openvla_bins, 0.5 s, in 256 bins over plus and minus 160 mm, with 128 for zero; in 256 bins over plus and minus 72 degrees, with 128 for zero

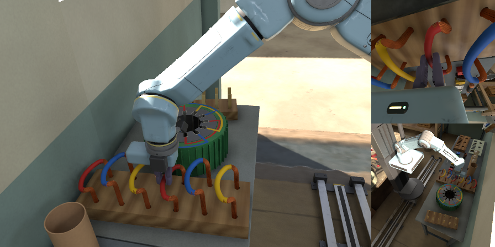R -43 125 679, 6 83 55, 98 6 -20, 10. Base. Camera 561, -8 -83 -55

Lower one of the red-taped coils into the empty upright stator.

137 107 112 128 128 128 1 128 128 128
